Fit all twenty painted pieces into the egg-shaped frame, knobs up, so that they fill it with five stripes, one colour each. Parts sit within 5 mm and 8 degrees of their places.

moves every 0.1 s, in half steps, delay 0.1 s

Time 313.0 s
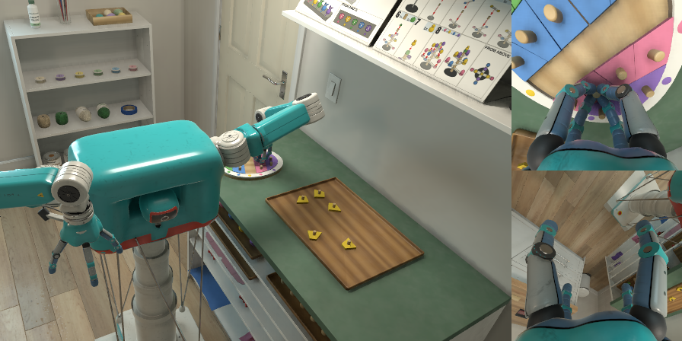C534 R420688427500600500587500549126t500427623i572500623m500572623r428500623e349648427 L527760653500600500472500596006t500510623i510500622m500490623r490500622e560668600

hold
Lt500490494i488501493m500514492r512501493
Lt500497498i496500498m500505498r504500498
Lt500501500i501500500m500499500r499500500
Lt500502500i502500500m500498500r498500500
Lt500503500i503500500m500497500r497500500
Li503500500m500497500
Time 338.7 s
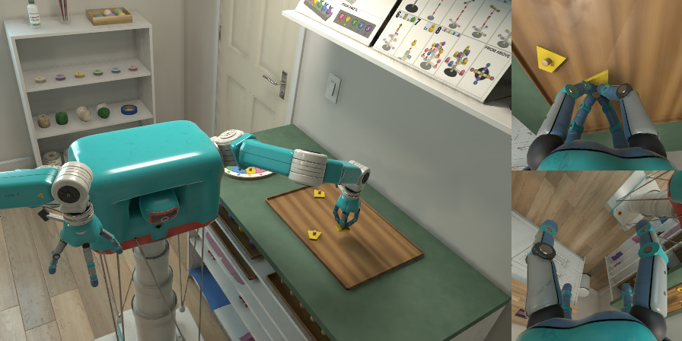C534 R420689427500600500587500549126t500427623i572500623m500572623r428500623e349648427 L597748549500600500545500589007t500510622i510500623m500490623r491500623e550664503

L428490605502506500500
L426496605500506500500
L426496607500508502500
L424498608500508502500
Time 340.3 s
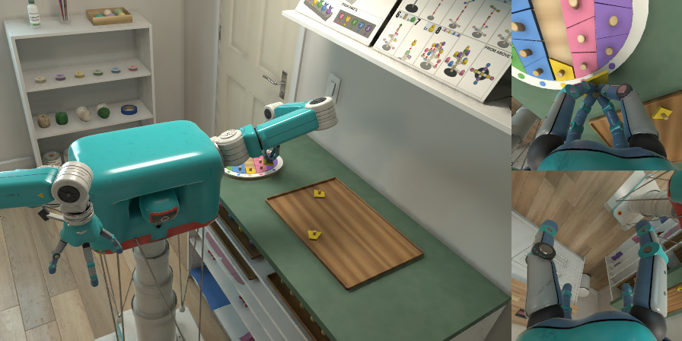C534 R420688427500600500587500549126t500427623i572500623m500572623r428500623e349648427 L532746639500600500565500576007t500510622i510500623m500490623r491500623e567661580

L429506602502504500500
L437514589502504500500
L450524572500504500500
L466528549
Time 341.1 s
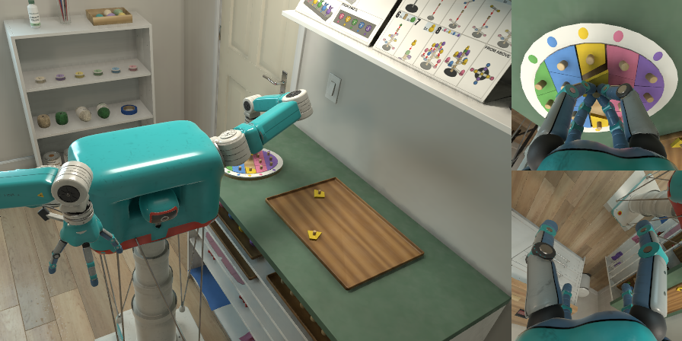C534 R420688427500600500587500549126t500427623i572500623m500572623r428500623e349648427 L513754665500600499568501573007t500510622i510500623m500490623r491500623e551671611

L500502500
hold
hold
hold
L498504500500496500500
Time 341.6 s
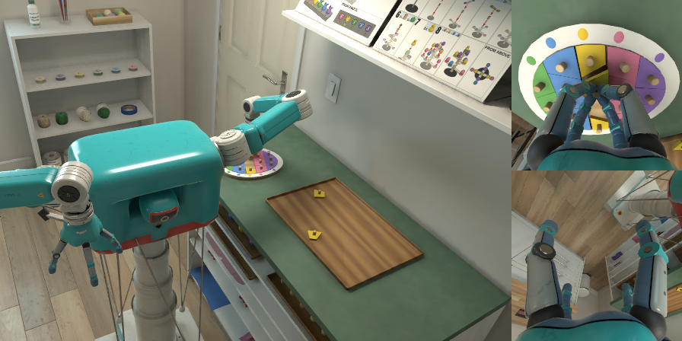C534 R420688427500600500587500549126t500427623i572500623m500572623r428500623e349648427 L513755666500600500568500573007t500510622i510500623m500490623r491500623e551671611

L498512502500494500500
L500516502500494500500
L500514502
L498510502
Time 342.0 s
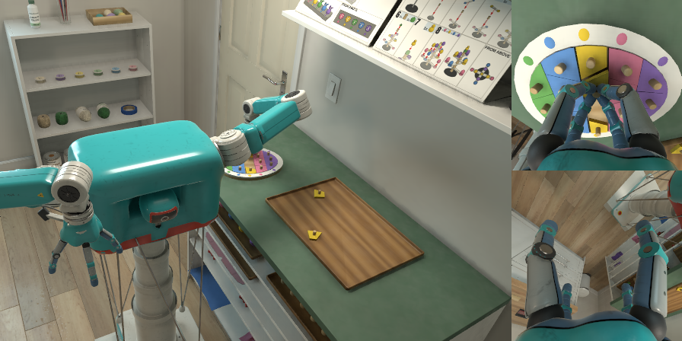C534 R420688427500600500587500549126t500427623i572500623m500572623r428500623e349648427 L513758666500600500566500576007t500510622i510500623m500490623r491500623e550672612

L499504504
L499502504
hold
L500500502
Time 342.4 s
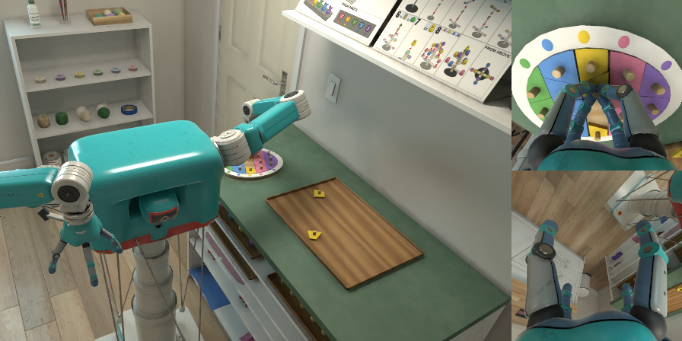C534 R420688427500600500587500549126t500427623i572500623m500572623r428500623e349648427 L513759666500600500565500576007t500510622i510500623m500490623r491500623e550673613

L500502502
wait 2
Lt500492495i487500493m500513493r514500492
Lt500497499i495500498m500504498r505500498
Lt500501500i501500500m500499500r499500500
Lt500502500i502500500m500498500r498500500
Lt500503500i503500500m500497500r497500500
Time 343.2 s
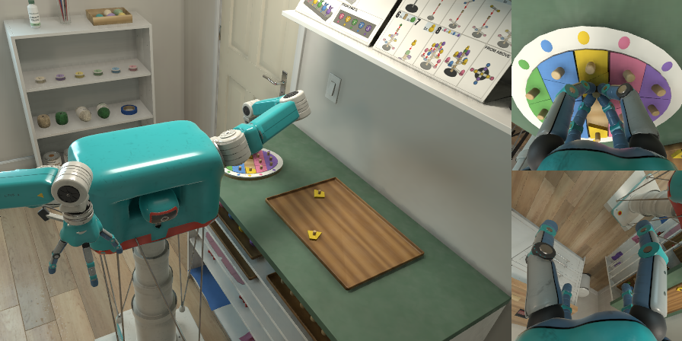C534 R420688427500600500587500549126t500427623i572500623m500572623r428500623e349648427 L513760667500600500565500576009t500511623i512500623m500489623r489500623e549673613

hold
Lt500502500
Lm500498500r498500500
L500494500t500503500i503500500m500497500r496500500
L503482495m500497500
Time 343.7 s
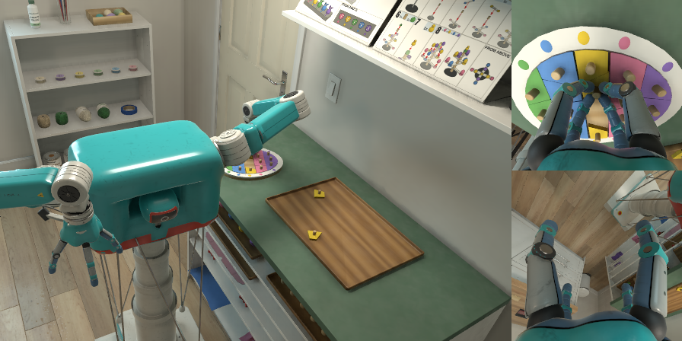C534 R420688427500600500587500549126t500427623i572500623m500572623r428500623e349648427 L513760667500600500565500576014t500514623i514500623m500486623r487500623e549673613

L508468488
L519458470500496500500m500498500
L532456451498490500500i501500500r499500500
L550462428498482498500
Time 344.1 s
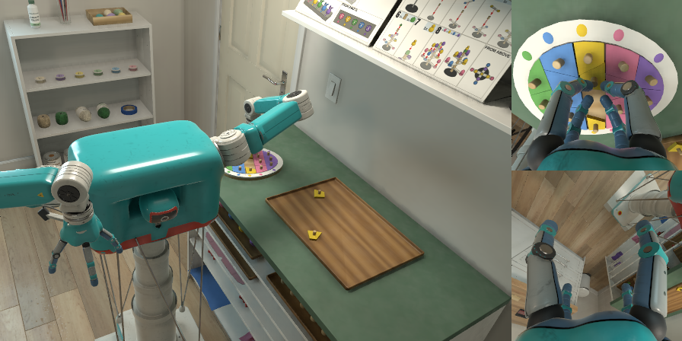C534 R420688427500600500587500549126t500427623i572500623m500572623r428500623e349648427 L515755664500600501564500577020t500516623i517500623m500484623r483500623e553670609

L561472410500476500500
L566486396500472500500
L567496390500468500500
L566498386498466500500
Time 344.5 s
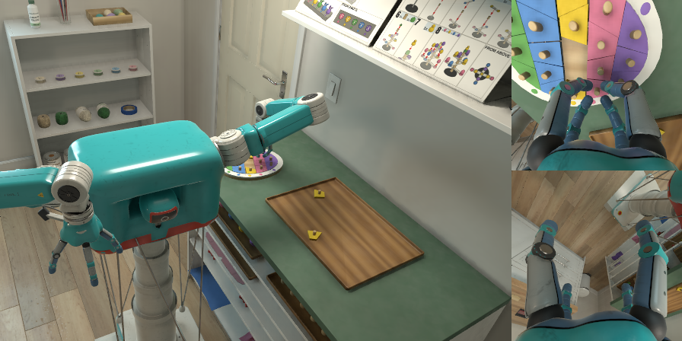C534 R420688427500600500587500549126t500427623i572500623m500572623r428500623e349648427 L528749645500600501551500586021t500517623i517500623m500483623r483500623e564664590

L566498386498464498500
L564498384500462498500e516478375
L562498385500460500500
L560500383498460500500
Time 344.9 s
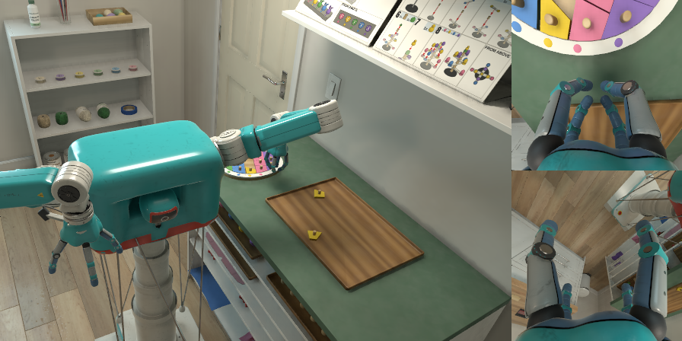C534 R420688427500600500587500549126t500427623i572500623m500572623r428500623e349648427 L542749620501600500526499597021t500517623i517500623m500483623r483500623e569657564

L559500381498460498500
L558498382500460498500
L556498382500460500500
L553498380500462500500
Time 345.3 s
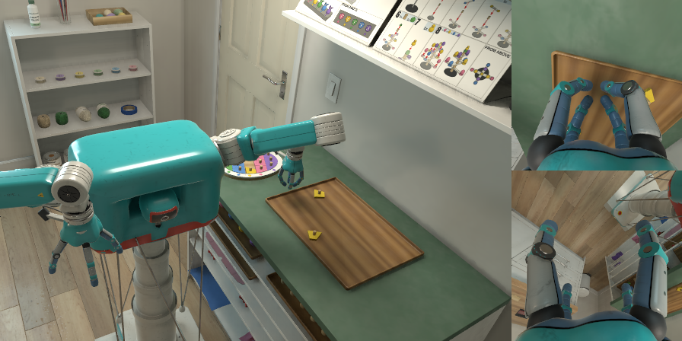C534 R420688427500600500587500549126t500427623i572500623m500572623r428500623e349648427 L555749595500600500497500600021t500517623i517500623m500483623r483500623e565653536

L553498378498464498500
L551500379498466498500
L547504380498468498500
L540510395500474498500
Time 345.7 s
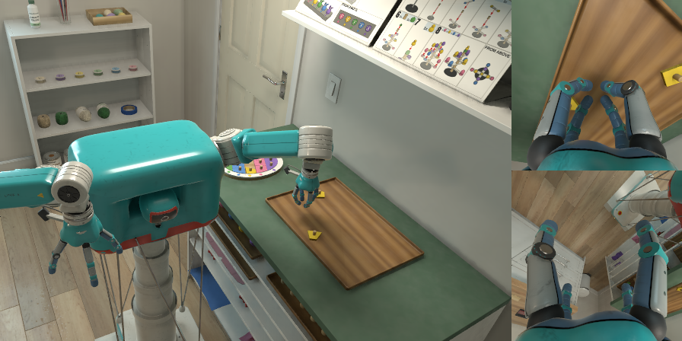C534 R420688427500600500587500549126t500427623i572500623m500572623r428500623e349648427 L567749568500600500471500596021t500517623i517500623m500483623r483500623e552652512

L531516415500480500500
L521522439498486500500
L513522461
L508518478
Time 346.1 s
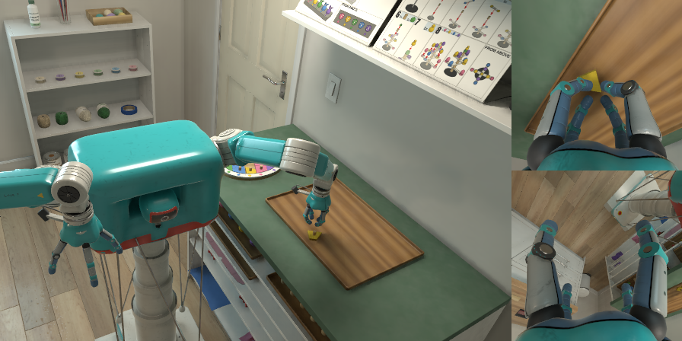C534 R420689427500600500587500549126t500427623i572500623m500572623r428500623e349648427 L574753549500600501456499590021t500517623i517500623m500483623r483500623e542656500

L502512491500498500500
L502506500
hold
hold
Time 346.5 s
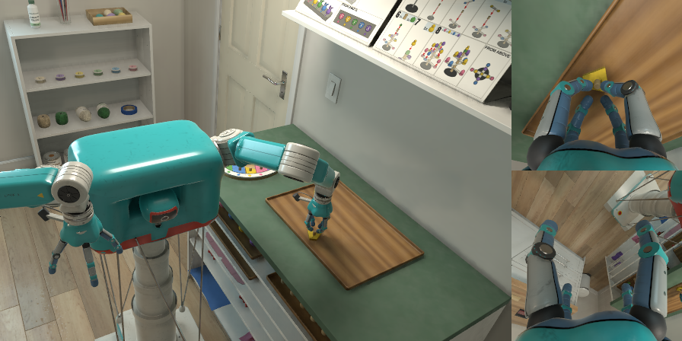C534 R420689427500600500587500549126t500427623i572500623m500572623r428500623e349648427 L575756546500600500455499589021t500517623i517500623m500483623r483500623e542658499

hold
L498506502e507498507
L497514505e512504508
L499520504
